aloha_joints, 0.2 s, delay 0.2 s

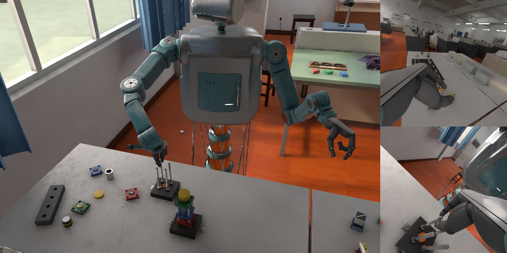R joints 77 25 -88 59 104 -105 -138, 450 -217 949, 0 0 -100, -99 12 0, 6, tips 16 32 124, 15 61 126, 6 44 69. L joints 14 19 19 122 3 -79 79, 513 447 1098, 76 -20 -62, -26 -97 0, 11, tips 15 -28 124, 15 -66 125, 6 -44 74. Torso joints 394. Base. Camera 1396 92 1770, -82 -15 -55, -16 99 -4
[0.251, 0.339, 0.340, 2.128, 0.046, -1.372, 1.382, 0.12, 0.015, -0.028, 0.124, 0.015, -0.066, 0.125, 0.006, -0.044, 0.074, 1.338, 0.442, -1.540, 1.028, 1.808, -1.841, -2.411, 0.06, 0.016, 0.032, 0.124, 0.015, 0.061, 0.126, 0.006, 0.044, 0.069, 0.394, 0.000, 0.000, 0.000]

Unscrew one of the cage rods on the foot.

[0.252, 0.340, 0.341, 2.129, 0.047, -1.374, 1.382, 0.12, 0.015, -0.028, 0.124, 0.015, -0.066, 0.125, 0.007, -0.044, 0.074, 1.262, 0.695, -1.439, 1.243, 1.982, -1.459, -1.755, 0.05, 0.015, 0.032, 0.124, 0.015, 0.061, 0.126, 0.006, 0.043, 0.073, 0.393, 0.000, 0.000, 0.000]
